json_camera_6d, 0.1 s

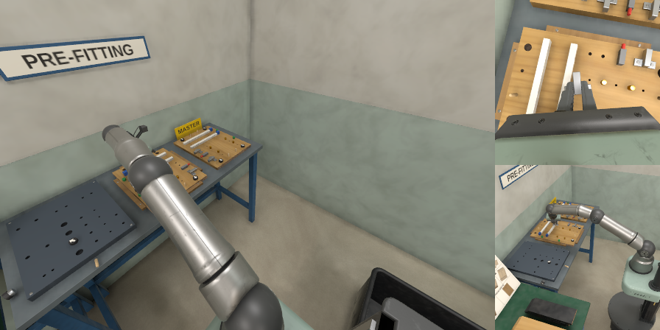R -442 -23 890, 21 39 90, 92 23 -31, 13. Base. Camera 609, 0 -77 -63
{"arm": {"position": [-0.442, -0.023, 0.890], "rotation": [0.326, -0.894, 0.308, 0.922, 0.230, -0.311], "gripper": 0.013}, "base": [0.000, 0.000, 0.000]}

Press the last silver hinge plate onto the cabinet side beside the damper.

{"arm": {"position": [-0.402, -0.035, 0.914], "rotation": [0.468, -0.863, 0.189, 0.824, 0.350, -0.445], "gripper": 0.000}, "base": [0.000, 0.000, 0.000]}
